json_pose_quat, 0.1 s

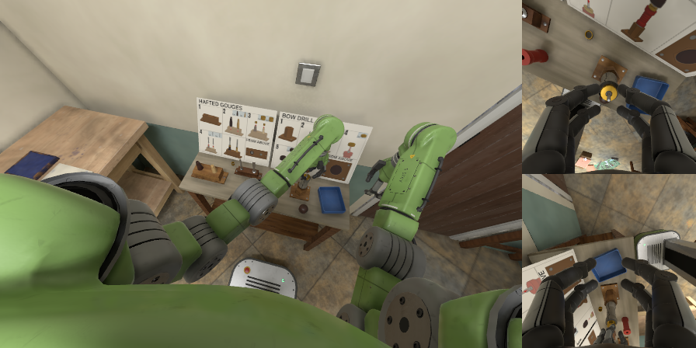R 494 -320 233, 0 1 -100, -99 15 1, 36, tips 19 -25 147, 18 26 147, -18 26 147, -18 -26 147. L 527 -85 186, 0 1 -100, 43 -90 -1, 23, tips 18 19 147, 18 -20 147, -18 -20 147, -18 20 147. Base. Camera 101 15 813, 51 13 -85, 24 -97 0
{"right": {"position": [0.494, -0.320, 0.233], "rotation": [0.001, -0.650, 0.760, 0.004], "gripper": 0.036, "thumb": [0.019, -0.025, 0.147], "index": [0.018, 0.026, 0.147], "middle": [-0.018, 0.026, 0.147], "ring": [-0.018, -0.026, 0.147]}, "left": {"position": [0.527, -0.085, 0.186], "rotation": [0.003, -0.976, -0.219, 0.000], "gripper": 0.023, "thumb": [0.018, 0.019, 0.147], "index": [0.018, -0.020, 0.147], "middle": [-0.018, -0.020, 0.147], "ring": [-0.018, 0.020, 0.147]}, "base": [0.000, 0.000, 0.000]}

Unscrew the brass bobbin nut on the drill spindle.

{"right": {"gripper": 0.035, "thumb": [0.019, -0.026, 0.147]}, "left": {"position": [0.527, -0.085, 0.170], "rotation": [0.000, -0.976, -0.218, 0.000], "gripper": 0.014, "thumb": [0.018, 0.014, 0.145], "index": [0.018, -0.013, 0.145], "middle": [-0.018, -0.013, 0.145], "ring": [-0.018, 0.013, 0.145]}}
